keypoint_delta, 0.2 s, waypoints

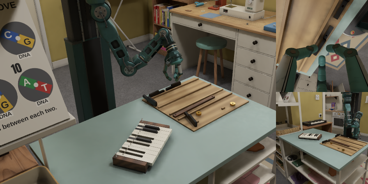R 152 770 1585, 0 100 0, -58 0 81, 24, tips 0 -20 153, 18 10 153, -17 10 153. Base. Camera 836, -3 47 88, 100 6 0

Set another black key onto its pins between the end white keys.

R499522501503501497497501504t500500500i501500500m499500500 B500500500
